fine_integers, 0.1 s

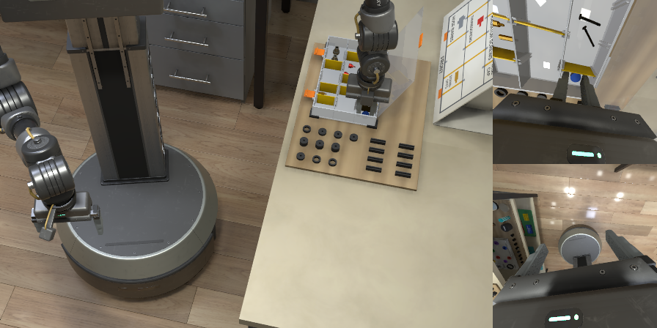R 519 -52 157, 0 0 -100, 0 -100 0, 110. L 143 682 35, 2 4 -100, 30 95 5, 23. Base. Camera 1341 258 1554, -57 5 -82, 8 100 1
51893,-5229,15654,31410,1,-5,11000,14257,68204,3530,4682,30958,726,2315,0,0,0

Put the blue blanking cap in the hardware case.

51899,-5232,15650,31414,1,-4,11000,14267,68215,3616,4688,30959,726,3324,2,12,-3
